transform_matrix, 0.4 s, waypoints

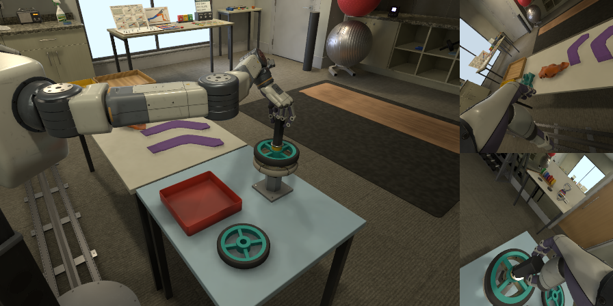R 593 -578 307, 1 0 -100, -15 -99 0, 36, tips 15 21 125, 23 72 126, 6 72 126, -10 40 66, -21 39 59. L 404 477 397, 0 0 -100, -100 0 0, 96, tips 15 12 123, 21 -106 124, 4 -106 125, -13 -107 122, -28 -104 102. Base. Camera -328 -791 765, 77 34 -54, 40 -92 0
right matrix: 0.988 -0.154 0.013 0.593 -0.154 -0.988 -0.003 -0.578 0.013 0.000 -1.000 0.307; gripper: 0.036; thumb: 0.015 0.021 0.125; index: 0.023 0.072 0.126; middle: 0.006 0.072 0.126; ring: -0.010 0.040 0.066; little: -0.021 0.039 0.059
left matrix: -0.001 -1.000 0.000 0.404 -1.000 0.001 0.001 0.477 -0.001 0.000 -1.000 0.397; gripper: 0.096; thumb: 0.015 0.012 0.123; index: 0.021 -0.106 0.124; middle: 0.004 -0.106 0.125; ring: -0.013 -0.107 0.122; little: -0.028 -0.104 0.102
base: 0.000 0.000 0.000

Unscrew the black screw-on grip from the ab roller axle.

right matrix: 0.902 -0.433 0.002 0.592 -0.433 -0.902 0.004 -0.576 0.000 -0.005 -1.000 0.306; gripper: 0.012; thumb: 0.016 0.039 0.120; index: 0.022 0.063 0.124; middle: 0.006 0.063 0.123; ring: -0.010 0.040 0.063; little: -0.021 0.039 0.057
left matrix: -0.001 -1.000 0.000 0.404 -1.000 0.001 0.000 0.477 0.000 0.000 -1.000 0.397
